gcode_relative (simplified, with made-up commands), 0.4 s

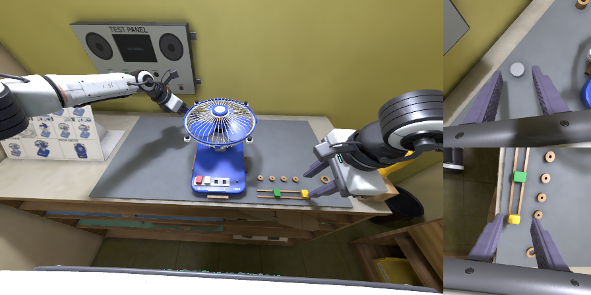R 349 -239 113, 16 1 -99, 99 -1 16, 46. L 699 155 75, 43 -44 -79, -71 -70 0, 49. Camera 148 3 490, 65 3 -76, 4 -100 0

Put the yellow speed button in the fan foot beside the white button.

T1 G91 G1 X1.9 Y-18.5 Z-24.9
